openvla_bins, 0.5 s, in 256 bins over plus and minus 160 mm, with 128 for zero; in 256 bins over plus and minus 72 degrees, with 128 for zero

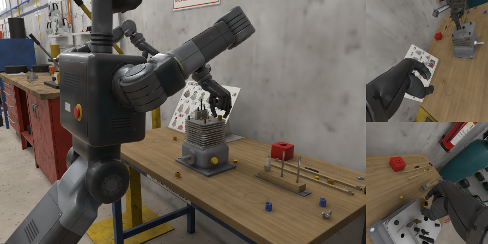R 143 -29 1187, 1 97 25, 90 10 -43, 13, tips 15 28 124, 15 67 125, 6 44 68, -10 41 61, -22 40 55. L -145 -239 1446, 1 97 24, -100 -1 8, 26, tips 15 -26 124, 24 -67 126, 7 -68 125, -10 -41 66, -21 -40 59. Base. Camera 1233, -1 -97 -24

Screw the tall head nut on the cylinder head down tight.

128 128 128 127 29 103 25 128 131 128 128 126 128 128 128 133 128 128 131 129 127 132 128 128 128 128 128 128 70 128 128 128 128 128 128 128 128 128 128 128 128 128 128 128 128 128 128
